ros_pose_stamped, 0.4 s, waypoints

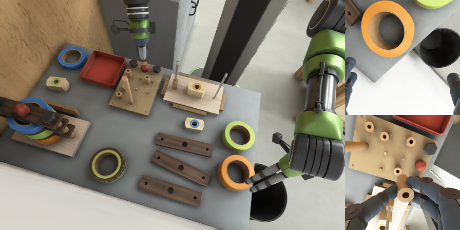R 477 -181 995, -3 -3 -100, -71 -70 4, 9, tips 0 -13 144, 12 13 146, -12 13 146. L 567 368 948, 17 -1 -98, -84 51 -16, 126, tips 0 75 145, 12 -74 147, -12 -74 147. Base. Camera 820 149 1521, -38 -20 -91, -58 82 6
right_pose: {position: {x: 0.4769, y: -0.1812, z: 0.9949}, orientation: {x: 0.922, y: -0.387, z: -0.007, w: 0.021}}
right_gripper: {position: 0.0091}
right_thumb: {thumb_x: 0.0000, thumb_y: -0.0129, thumb_z: 0.1440}
right_index: {index_x: 0.0115, index_y: 0.0133, index_z: 0.1462}
right_middle: {middle_x: -0.0115, middle_y: 0.0133, middle_z: 0.1461}
left_pose: {position: {x: 0.5668, y: 0.3680, z: 0.9480}, orientation: {x: -0.491, y: 0.867, z: -0.049, w: 0.072}}
left_gripper: {position: 0.1261}
left_thumb: {thumb_x: 0.0000, thumb_y: 0.0752, thumb_z: 0.1454}
left_index: {index_x: 0.0115, index_y: -0.0741, index_z: 0.1465}
left_middle: {middle_x: -0.0115, middle_y: -0.0741, middle_z: 0.1465}
base: {forward: 0.0000, left: 0.0000, turn_left: 0.000}

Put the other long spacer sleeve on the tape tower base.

right_pose: {position: {x: 0.4432, y: -0.0949, z: 1.0617}, orientation: {x: 0.980, y: -0.195, z: -0.004, w: 0.023}}
right_gripper: {position: 0.0000}
right_thumb: {thumb_x: 0.0000, thumb_y: 0.0050, thumb_z: 0.1349}
right_index: {index_x: 0.0115, index_y: -0.0023, index_z: 0.1394}
right_middle: {middle_x: -0.0115, middle_y: -0.0019, middle_z: 0.1393}
left_pose: {position: {x: 0.5670, y: 0.3679, z: 0.9481}, orientation: {x: -0.491, y: 0.867, z: -0.048, w: 0.072}}
